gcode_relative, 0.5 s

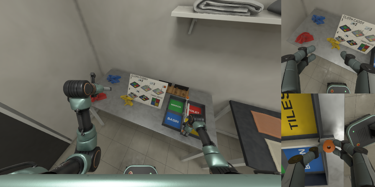R 418 -371 881, 0 0 -100, -91 42 0, 21, tips 0 -19 145, 12 19 146, -12 18 146. L 545 238 1271, 69 0 -72, 0 -100 0, 59, tips 0 39 146, 12 -38 147, -12 -38 147. Base. Head 0 49. Camera 131 -1 1700, 66 0 -75, 0 -100 0

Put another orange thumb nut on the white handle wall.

T1 G91 G1 X-0.9 Y-1.7 Z-0.2 A0.0 B0.1 C-49.9 S5.6
T1 M100 (thumb) 0.0 -2.0 1.0
T1 M100 (index) 0.0 2.5 0.7
T1 M100 (middle) 0.0 1.7 1.5
T2 G91 G1 X0.0 Y0.0 Z0.0 A0.0 B0.0 C0.0 S60.1
